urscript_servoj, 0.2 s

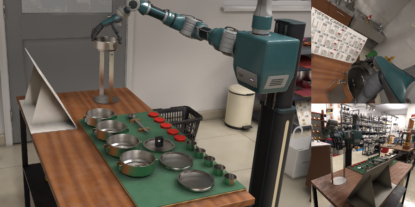R joints 100 90 -78 79 80 -70 11, 484 -617 309, 8 0 -100, 92 -38 7, 96, tips 14 -19 119, 21 114 120, 4 114 122, -12 111 120, -28 104 102. Torso joints 659. Base. Camera 1129 1318 737, -41 -85 -34, -91 41 5
servoj([1.7383, 1.5780, -1.3643, 1.3860, 1.3909, -1.2266, 0.1958])
rq_move(0)
set_thumb([0.014, -0.019, 0.119])
set_index([0.021, 0.114, 0.120])
set_middle([0.004, 0.114, 0.122])
set_ring([-0.012, 0.111, 0.120])
set_little([-0.028, 0.104, 0.102])
set_torso([0.659])
set_base([0.000, 0.000, 0.0000])

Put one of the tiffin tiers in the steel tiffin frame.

servoj([1.7308, 1.5895, -1.3686, 1.4030, 1.3911, -1.2140, 0.2126])
set_thumb([0.011, -0.002, 0.123])
set_index([0.019, 0.095, 0.126])
set_middle([0.005, 0.103, 0.124])
set_ring([-0.010, 0.102, 0.123])
set_little([-0.028, 0.105, 0.102])
set_base([0.000, 0.000, 0.0001])
